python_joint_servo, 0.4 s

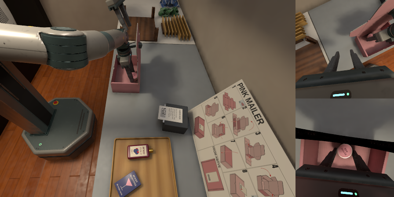R joints 88 8 -114 82 78 -64 83, 669 17 22, 21 -1 -98, -6 -100 0, 65. L joints 94 55 -95 115 74 -67 44, 645 258 201, 40 -16 -90, -34 -94 2, 45. Torso joints 725. Base. Camera 685 -613 660, 9 58 -81, 100 -6 6
right.servo_j([1.541, 0.139, -1.985, 1.438, 1.367, -1.115, 1.457])
right.gripper.move(0.065)
left.servo_j([1.635, 0.965, -1.663, 2.015, 1.290, -1.175, 0.769])
left.gripper.move(0.045)
torso.move(0.725)
base.move(0.000, 0.000, 0.000)

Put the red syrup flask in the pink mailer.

right.servo_j([1.573, 0.149, -1.968, 1.469, 1.389, -1.143, 1.461])
